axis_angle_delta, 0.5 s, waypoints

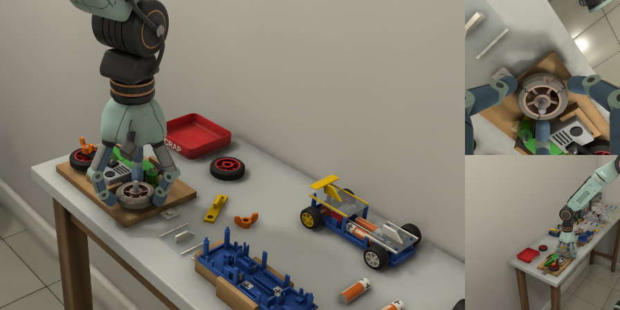R 395 146 816, 0 0 -100, -49 87 0, 62, tips 0 -39 147, 34 19 146, -33 19 147. Base. Camera 46 -570 1325, 51 70 -49, 82 -57 5

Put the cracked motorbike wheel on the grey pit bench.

position: 0.0 0.0 -0.3; rotation: 0.21 -0.97 0.14 0.1; gripper: 5.1; thumb: 0.0 0.6 0.0; index: -0.4 -0.2 0.0; middle: 0.5 -0.3 0.0
base: 0.0 0.0 0.0
